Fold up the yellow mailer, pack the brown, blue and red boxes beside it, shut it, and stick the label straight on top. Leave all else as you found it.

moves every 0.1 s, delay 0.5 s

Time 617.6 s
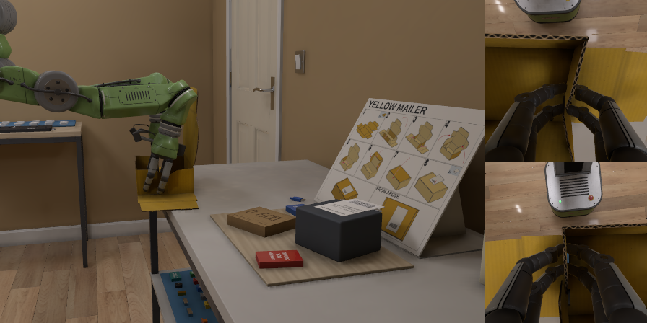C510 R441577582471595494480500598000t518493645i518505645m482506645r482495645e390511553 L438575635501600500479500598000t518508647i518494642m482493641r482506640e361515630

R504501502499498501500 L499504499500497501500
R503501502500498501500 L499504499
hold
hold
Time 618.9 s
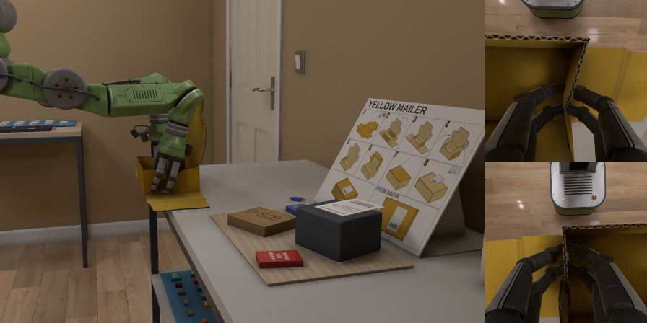C510 R445577582471595492474500596000t518492646i518507646m482507645r482493646e394509555 L439576636505600501472500596000t518506646i518493641m482493641r482506640e359515630

R500476499t500481501i500520501m500520501r500480501 Lt501490495
R500472498t500481501i500520501m500520501r500480501 Lt501484495
R499468496t500483500i500520500m500519500r500481500
R499467493t500482500i500519500m500519500r500481500
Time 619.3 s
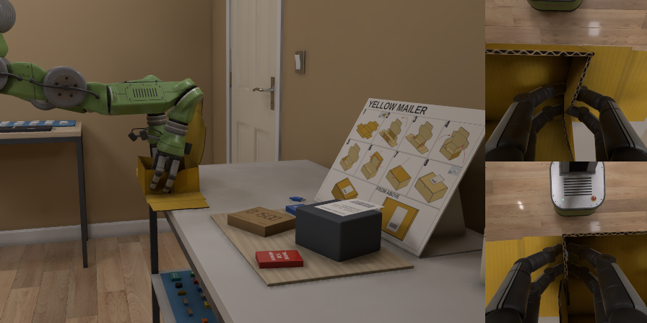C510 R445575582470595492474500596003t518489645i518509645m482509646r482491646e395508555 L440577635509600503472500596000t518511647i518496640m482493640r482507639e358517629

R501477483504500499500t500482500i500519500m500519500r500481500
R503491472508501497500t500482500i500519500m500519500r500481500
R504501463512501495500t500482500i500519500m500519500r500481500e482509471
R505504459513501494500t500482500i500519500m500519500r500481500e480513470 Le500500500
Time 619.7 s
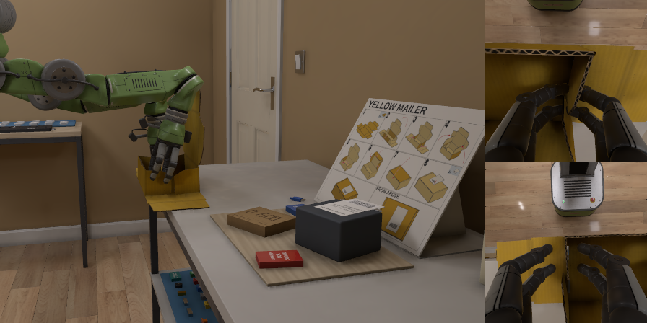C510 R445565582471595492474500596048t518467647i518530647m482531647r482469647e394501554 L440577635509600503472500596000t519510646i518497640m482493640r482506639e358517629

R505506458514501493500t500486501i500517500m500517500r500484500
R505507459513502493500t500491500
R505506460513502494500m500504500
R505507460513501494500
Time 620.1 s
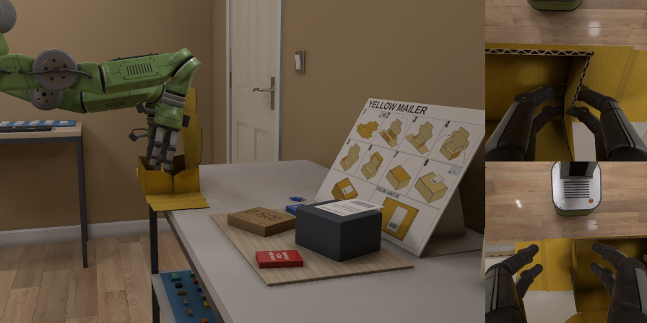C510 R446557574474597500474493596093t518445647i518553647m482554647r482446647e389501546 L440577636509600503473500596000t519509646i518495640m482493640r482506639e358516629

R505509462510501495500
R505510465507501496500
R505512469
R505513471
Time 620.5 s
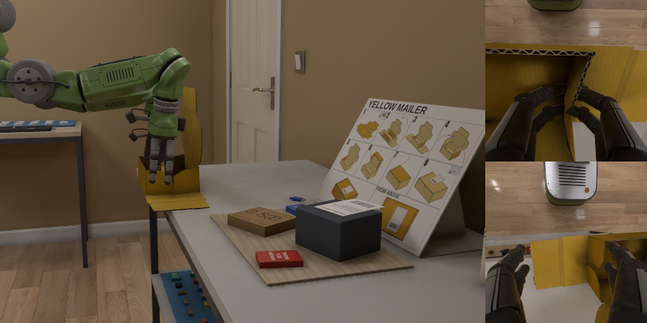C510 R448559557484597520475477594126t518427647i518573647m482573647r482427647e382507535 L440577635509600503473500596000t519509646i518495640m482493640r482507639e358516629

R505514472
R506514472
R506514473
R505515473
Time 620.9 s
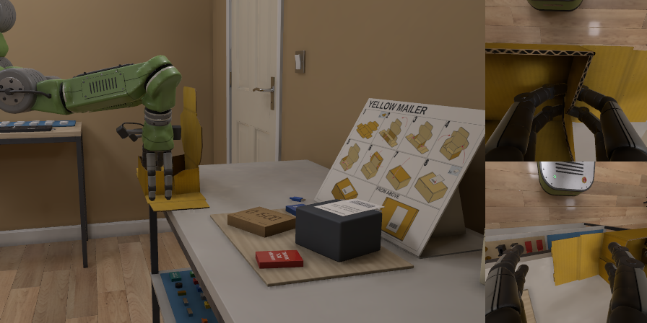C510 R450563542491594533474465590126t518427647i518573647m482573647r482427647e380511529 L440577635509600503473500596000t519509646i518495640m482493640r482507639e358516629

R504517479
R502519486
R501522494
R500524499
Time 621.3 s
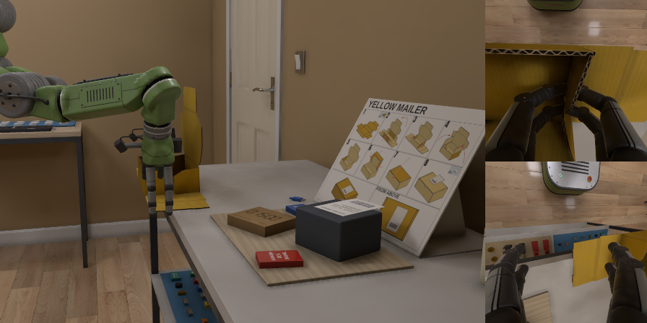C510 R452569530490594533474465590126t518427647i518573647m482573647r482427647e384512524 L440577635509600503473500596000t519509646i518495640m482493640r482507639e358516629

R500525502
R500524503
R499525503
R499524504
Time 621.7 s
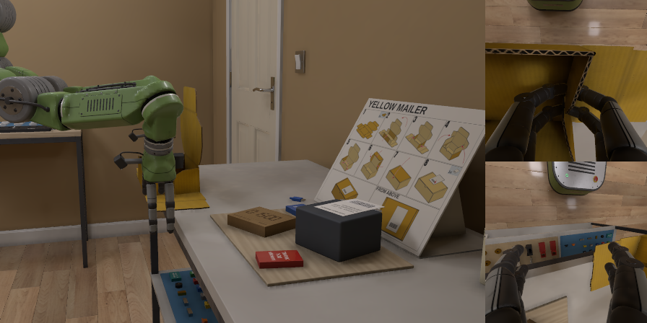C510 R454576522490594533474465590126t518427647i518573647m482573647r482427647e386515522 L440577635509600503472500596000t519509646i518495640m482493640r482507639e358516629

R498520506
R497515508
R497506510
R497498510
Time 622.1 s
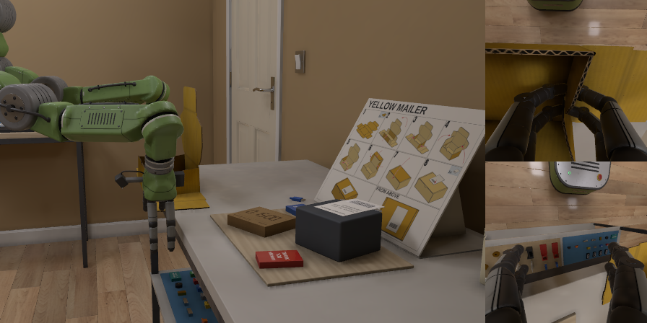C510 R454586522490594533474465590126t518427647i518573647m482573647r482427647e386519522 L440577635509600503473500596000t519509646i518495640m482493640r482507639e358516629

R499488507
R499482505
R499478505
R498477506m500502499
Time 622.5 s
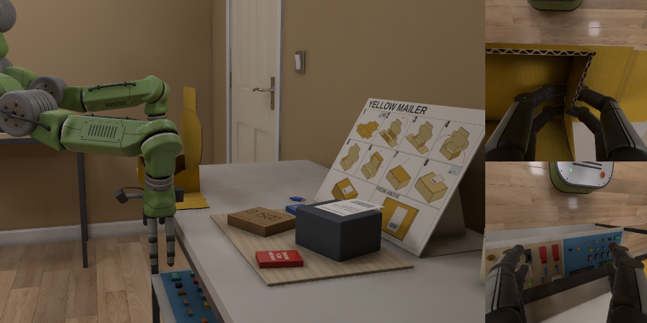C510 R453594525490594533474466590126t518427647i518573647m482573647r482427647e385522523 L440577635509600503472500596000t519509646i518495640m482493640r482507639e358516629

R498476508
R498477508
R499485506
Rm500503499
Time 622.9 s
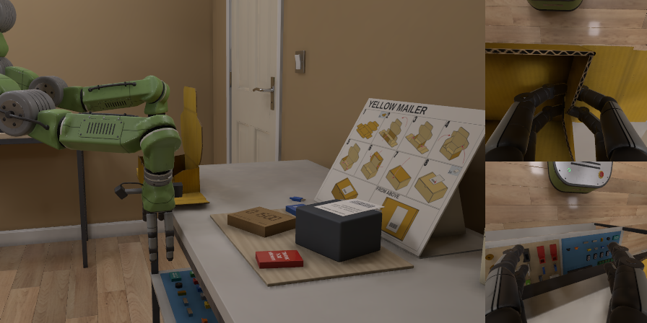C510 R452589527491594533474466590126t518427647i518573647m482572647r482427647e383520524 L440577635509600503473500596000t519509646i518495640m482493640r482507639e358516629

R500499501m500503498
Rm500504498
R500498502t500503500i500498500m500500499r500502500
R498490506t500508500i500492500m500493500r500508500
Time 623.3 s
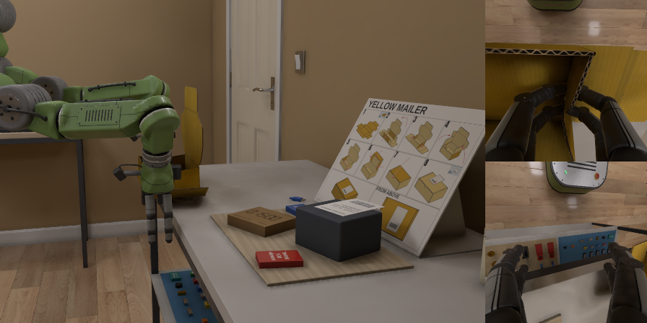C510 R451580530491594533474466590126t518427647i518573647m482571647r482427647e382517525 L440577635509600503472500596000t519509646i518495640m482493640r482507639e358516629

R496482511t500512500i500489500m500488500r500511500e495497504
R495478514500501500500t500510499i500490499m500489499r500510499e494496505
R496478515t500508499i500490499m500491499r500510499 Le500506500
R497479516t500506499i500490499m500490499r500511499
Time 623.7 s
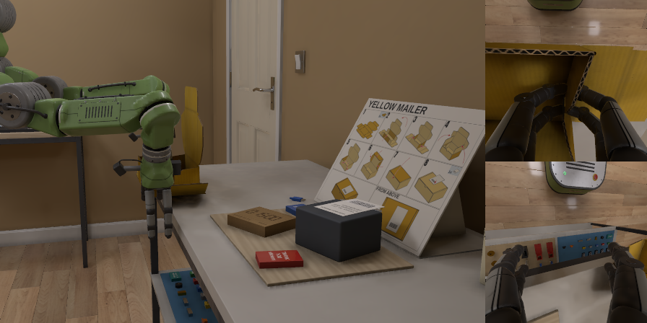C510 R451579530491594533474466590126t518427647i518573647m482572647r482427647e382517525 L440577635509600503472500596000t519509646i518495640m482493640r482507639e358516629

R498481518t500505500i500489500m500489500r500512500
R503481521t500506500i500488500m500489500r500513500
R506482523t500507500i500488500m500488500r500513500
R508483524t500509500i500488500m500488500r500512500
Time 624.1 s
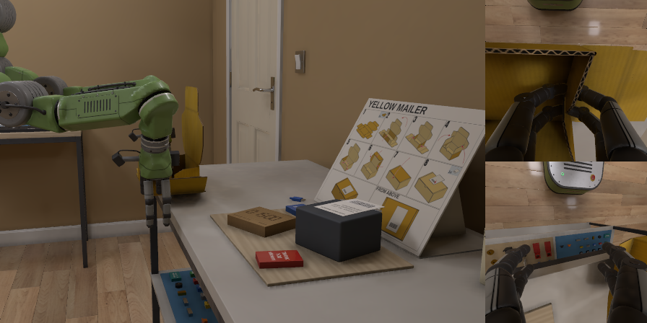C510 R450572534491594533475466591106t518439647i518561647m482557647r482439647e379515527 L440577635509600503472500596000t519509646i518495641m482493639r482507639e358516629

R508485525t500509500i500488500m500489500r500512500
R508486526t500509500i500488500m500495500r500511500
R507488527t500509500i500495500m500496499r500505500
R507490527t500511500i500495500r500504500
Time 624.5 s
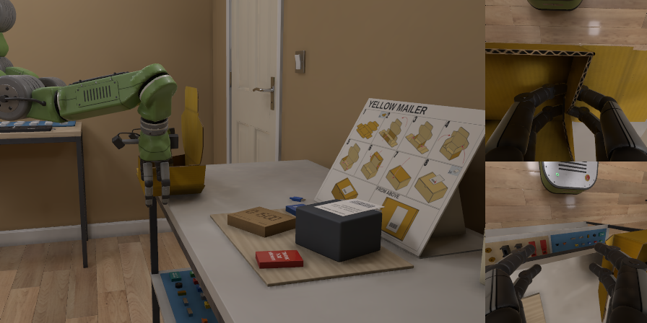C510 R450564541491594533475466591086t518446646i518548647m482543647r482453646e380512529 L440577635509600503473499596000t519509646i518495640m482493640r482507639e358516629

R507491527t500504501i500499500m500498500r500501500
R507492527t500508499i500485497m500485497r500516497
R507493528t500521494i500469488m500468488r500534488
R506496531t500534487i500460478m500456477r500546477
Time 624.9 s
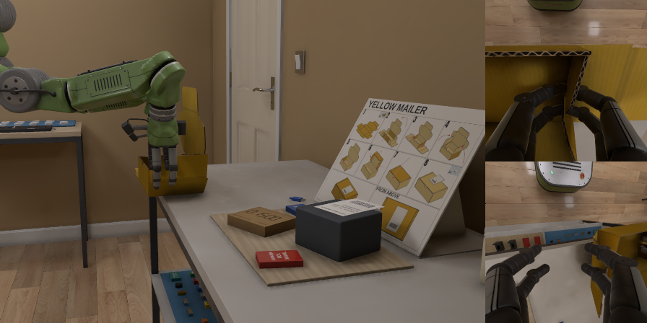C510 R453558551491594533475466591059t518458646i518533646m482532647r482467646e383508532 L440577636509600503472499596000t519509646i518495640m482493640r482507639e358516629

R505497531t500499502i500519505m500514504r500488503
R501498530t500486505i500541513m500532509
R496499528t500486505i500550513m500538509r500477507 L495515498498500502500
R492502526i500544505m500531503
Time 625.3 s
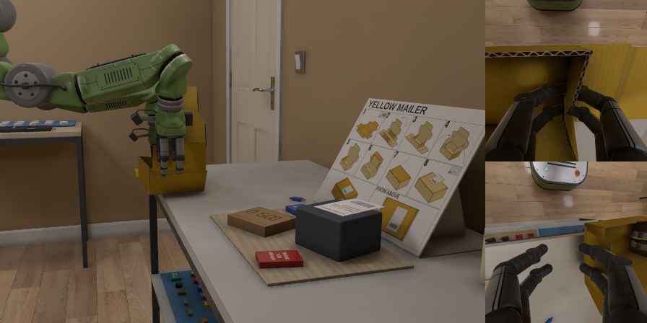C510 R456554561491594533475466590036t518467646i518519644m482523645r482475645e387506535 L440577636509600503472499596000t519509646i518495640m482493640r482507639e358516629

R491508526t500499500i500534501m500521502
R495507522i500523499m500506500r500499500 L496517497
R496508518t500499500i500512498m500491499
R496508515t500499500i500507498m500487499 L497515496499501504500
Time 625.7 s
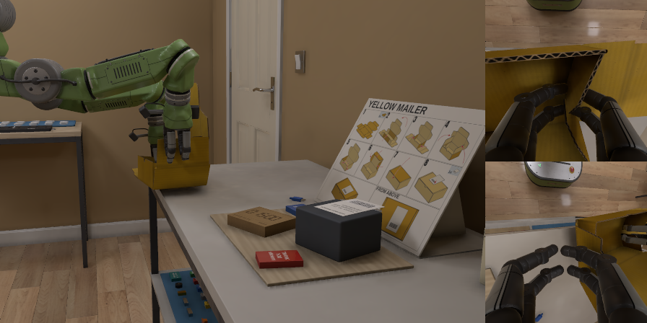C510 R459551570491593535474464590027t518473646i518516645m482522646r482477646e389504538 L440577636508600504472499596000t519510647i518496640m482495640r482512642e358516630

R496509514i500504499m500489499 L497513496498500505500
R496511514i500502500 L497511496498500506500
R496512515i500501500m500497500 L498509496498501506500
R495512515i500502500 L498508495498501505500
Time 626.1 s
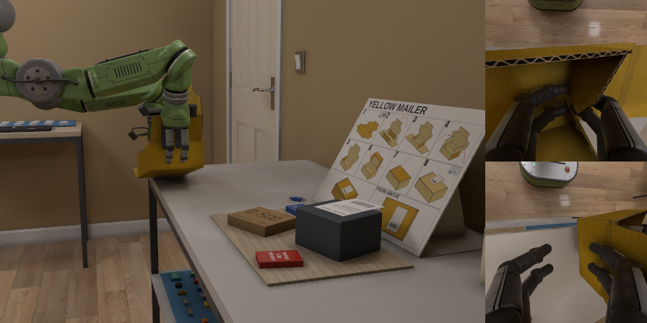C510 R456552578490593534474464590058t518471646i518544648m482543648r482470646e388505541 L439576637509600503472500596000t519511647i518496639m482496639r482513642e358516630

R495513514i500504501 L498507495498501504500
R495514513i500505501
R495514512
R495516511 L498507496
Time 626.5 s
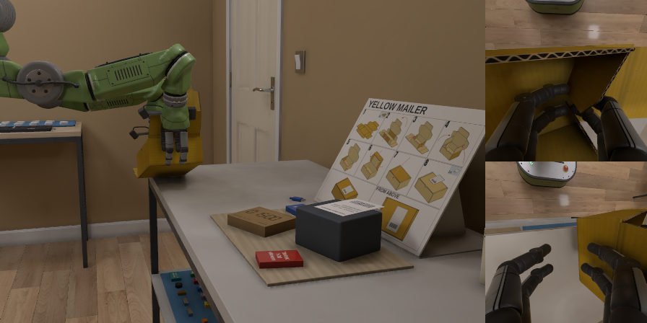C510 R455554582490593535475464590051t518470647i518537647m482531646r482470646e387506542 L439576637504600502471499596000t519511647i518497639m482497638r482515643e360514630

R496517510i500514502
R496521509i500516502m500504501
R496527508i500518502m500505501
R496530508i500519501m500507501
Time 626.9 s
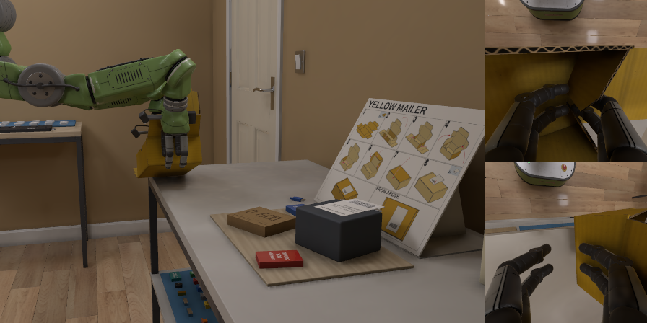C510 R455557584490593536474463589040t518470647i518526646m482528646r482470646e387508543 L439576636501600501472499596000t519512648i518497640m482498638r482516643e362514630

R495530508i500521501
R495529508i500521501m500508501
R496526506i500520501
R497518505m500503500
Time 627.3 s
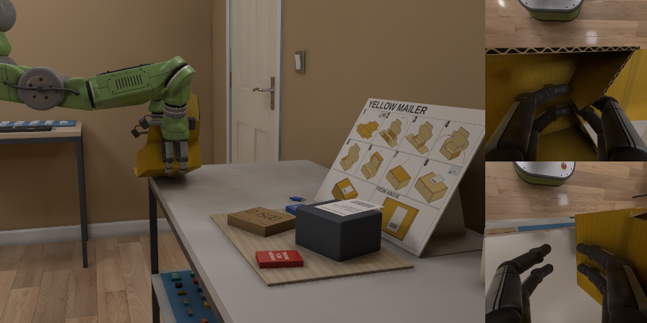C510 R455562585490593536475463589038t518470647i518523646m482526646r482470646e387510543 L439576637500600501473499596000t519514648i518498640m482499638r482515644e362514630

R498506502i500511500m500498499
Ri500500499
Ri500495500m500497500
Ri500492499
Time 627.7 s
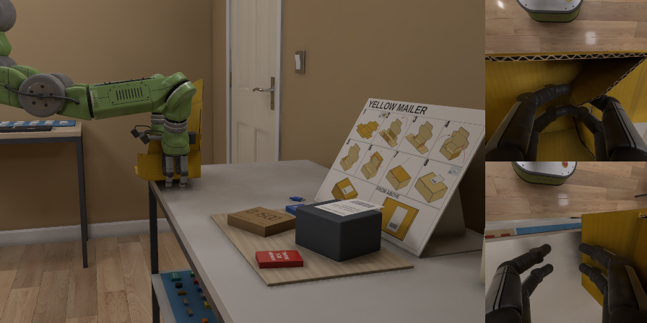C510 R454573586490593535475463589047t518470647i518533647m482532647r482470646e386514543 L439577636500600501473499596000t519510647i518500639m482498639r482507641e362514630

Ri500491500
Ri500492499
R499499500i500493500 L499499500
Ri500494499 L499499500
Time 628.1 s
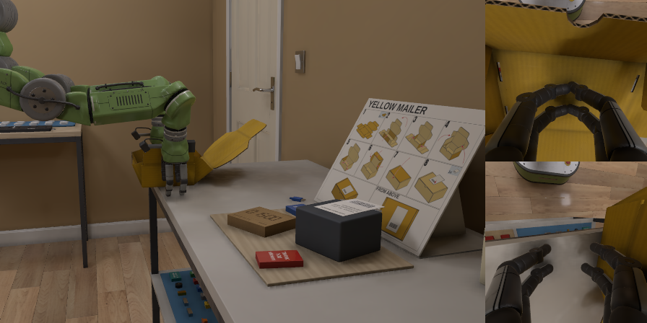C510 R454576587491594533475466590058t518470647i518544647m482531646r482470646e385515544 L439578636500600500473500596000t520508646i518499639m482498639r482507642e362514630

Ri500496500
Ri500498500
R498499500 L499500500500499500500
hold
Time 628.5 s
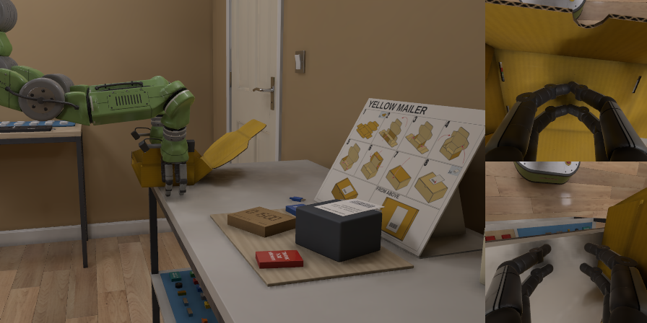C510 R454576587491594533475466591048t518470647i518534647m482530647r482470646e385515544 L439578636500600500472500596000t520508646i518499639m482498639r482507642e362514630

hold
hold
Rm500501499
hold
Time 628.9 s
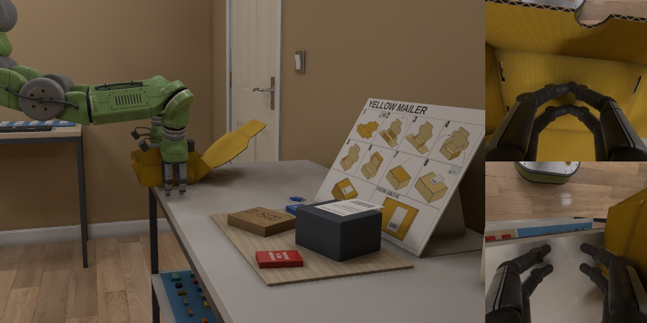C510 R454576587491594533475466591044t518470647i518529647m482530647r482470646e385515544 L439578636500600500472500596000t520508646i518499639m482498639r482507642e362514630

R498499500 L497499499
Rm500501500
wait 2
R501498496t500498500i500503500m500502500r500498500 L504501503500503500500t499499499i500492506m500495505r500500502
R503497492t500497500m500504500r500497500 L508501506500505500500t499512500i500481507m500482508r500513505
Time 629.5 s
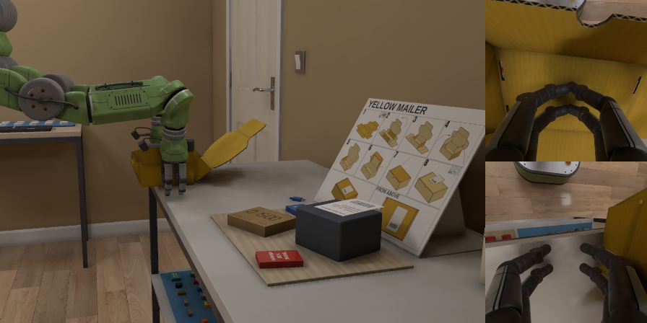C510 R453576587491594533475466591044t518470647i518529647m482530646r482470646e385515544 L439578636500600500472500596000t520508646i518499639m482498639r482507642e362514630

R504492485499500500500i500503500m500504501 L510501507500506500500t499515500i500478507m500479507r500516504
R505486481498500500500m500504501 L509501506500506500500
R505475479496499499500 L505504504t500509501
R505466480494499498500m500501500 L501508502m500495501r500505501
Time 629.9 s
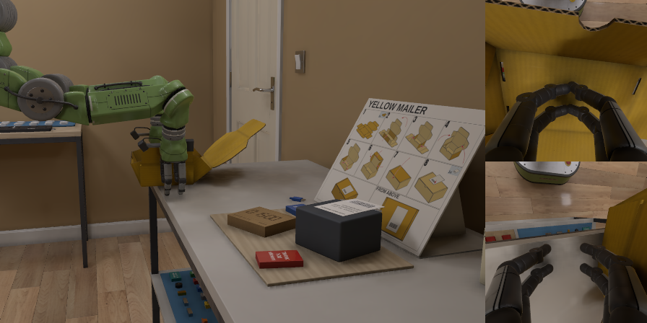C510 R453576587491594533475466591044t518470647i518530647m482530646r482470646e385515544 L439578635500600500472500596000t520508646i518499639m482497639r482508642e362514630

R504458486491500497500m500499500 L499510501
R503454492489500497500 L498511501500500500500t499502501
R502454496487500497500
R502458499487500498500 L499512500i500497502m500496502
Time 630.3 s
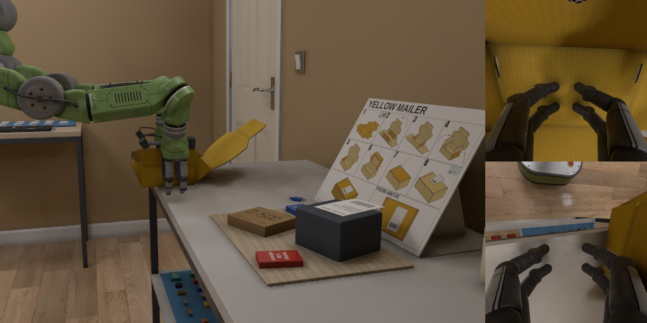C510 R455572580491595531475467591049t518467646i518532647m482534647r482468646e386512542 L443578638500600500480500598027t519522646i518479646m482479646r482521646e366513631

R501468501488499498500 L499512495r500504502
R501478502490499498500 L501511488500499500500t499503501m500495502
R500490503492500498500 L503512479499498500500i500495502
R500496503494500499500 L504512471498497500500m500493502
